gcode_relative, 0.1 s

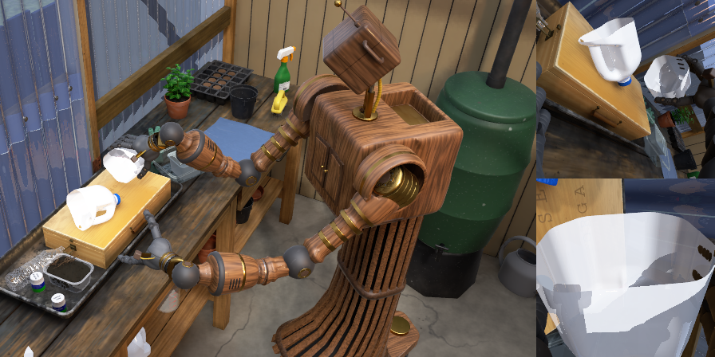R 703 -380 238, 52 -52 -68, 50 -46 73, 119, tips 0 -72 146, 23 65 148, 0 64 148, -23 63 148. L 755 -12 219, 36 -93 -11, -49 -29 82, 126, tips 0 76 145, 23 -74 146, 0 -74 146, -23 -74 147. Camera 1010 1363 1504, -35 -72 -60, -92 38 8

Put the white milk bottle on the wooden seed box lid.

T1 G91 G1 X-1.5 Y-2.5 Z-13.8 A-1.2 B0.0 C0.7 S103.9
T2 G91 G1 X0.3 Y0.8 Z0.0 A0.0 B0.0 C0.1 S125.9
